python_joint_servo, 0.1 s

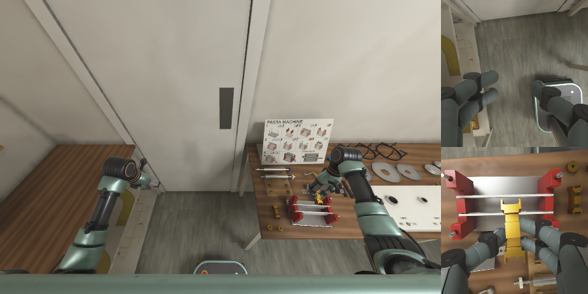R joints 14 35 81 37 -109 -94, 424 -455 165, -22 7 -97, 3 100 6, 10, tips 0 -15 145, 12 12 146, -12 12 146. L joints -1 24 113 24 -96 90, 458 329 197, 24 0 -97, -16 -99 -4, 36, tips 0 27 146, 12 -26 147, -12 -26 147. Torso joints 945. Base. Head 0 49. Camera 131 -1 844, 65 0 -76, 0 -100 0
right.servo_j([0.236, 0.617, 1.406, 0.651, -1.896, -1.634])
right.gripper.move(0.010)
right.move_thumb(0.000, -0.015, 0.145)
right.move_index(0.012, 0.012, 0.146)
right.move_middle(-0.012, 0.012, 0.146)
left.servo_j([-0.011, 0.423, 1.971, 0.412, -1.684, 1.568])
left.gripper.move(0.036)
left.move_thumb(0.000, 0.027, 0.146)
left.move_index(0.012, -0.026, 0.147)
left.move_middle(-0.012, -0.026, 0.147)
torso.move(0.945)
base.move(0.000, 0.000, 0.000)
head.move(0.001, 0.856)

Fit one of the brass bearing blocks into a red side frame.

right.servo_j([0.310, 0.637, 1.207, 0.575, -1.908, -1.734])
right.gripper.move(0.000)
right.move_thumb(0.000, 0.003, 0.136)
right.move_index(0.012, -0.004, 0.139)
right.move_middle(-0.012, -0.003, 0.139)
left.servo_j([-0.012, 0.424, 1.971, 0.413, -1.683, 1.569])
left.move_index(0.012, -0.027, 0.147)
left.move_middle(-0.012, -0.027, 0.147)
head.move(0.002, 0.855)
